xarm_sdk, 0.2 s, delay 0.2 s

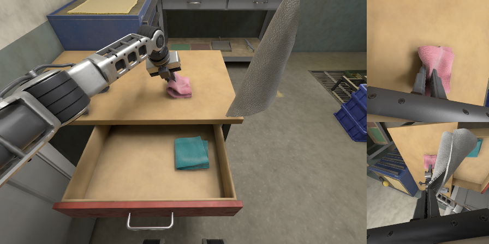R 463 -204 1188, 49 51 -70, -82 -1 -57, 3. L 672 47 851, 37 -21 -90, 1 -97 23, 11. Base. Head 0 49. Camera 118 0 1229, 66 0 -75, 0 -100 0
right.set_servo_cartesian([462.9, -203.7, 1187.5, -140.8, 24.6, -70.7])
right.set_gripper_position(20)
left.set_servo_cartesian([672.5, 46.8, 851.4, 165.5, -21.0, 6.1])
left.set_gripper_position(85)
base.move(0.0, 0.0, 0.0)
head.move(-0.1, 48.8)

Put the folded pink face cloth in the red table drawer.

right.set_servo_cartesian([463.0, -203.6, 1187.5, -140.9, 24.5, -70.7])
right.set_gripper_position(0)
left.set_servo_cartesian([648.6, 49.2, 903.7, 174.8, -21.4, 2.9])
left.set_gripper_position(45)
base.move(-0.2, 0.2, 0.0)
head.move(-0.2, 48.9)
